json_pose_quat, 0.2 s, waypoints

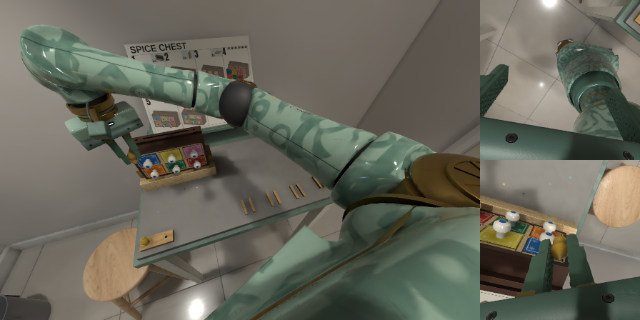R 539 5 1009, -1 1 -100, -18 98 1, 16. L 307 274 1086, 0 0 -100, 0 -100 0, 110. Base. Head -37 49. Camera 156 -47 1304, 53 -40 -75, -61 -80 0
{"right": {"position": [0.539, 0.005, 1.009], "rotation": [0.006, 0.090, -0.996, -0.004], "gripper": 0.016}, "left": {"position": [0.307, 0.274, 1.086], "rotation": [0.000, 1.000, 0.002, -0.002], "gripper": 0.110}, "base": [0.000, 0.000, 0.000], "head": [-0.650, 0.847]}

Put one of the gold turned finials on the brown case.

{"right": {"position": [0.592, -0.009, 1.029], "rotation": [-0.001, 0.094, -0.996, -0.003], "gripper": 0.000}, "left": {"position": [0.307, 0.275, 1.086], "rotation": [0.001, 1.000, 0.002, -0.002]}, "head": [-0.648, 0.846]}
